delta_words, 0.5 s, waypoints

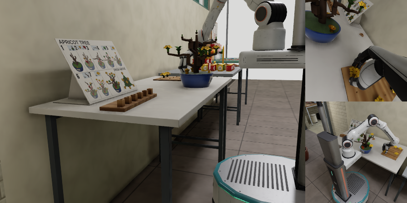R 254 154 1788, 3 100 -7, -91 0 -41, 44, tips 21 31 177, 34 94 179, 9 97 178, -14 60 81, -31 59 73. Base. Camera 945, 0 19 98, 100 2 0

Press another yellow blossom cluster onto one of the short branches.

R right 20 up 90 near 30 ccw 5 close 16t503530493i498484495m499487496r500501500l500501499
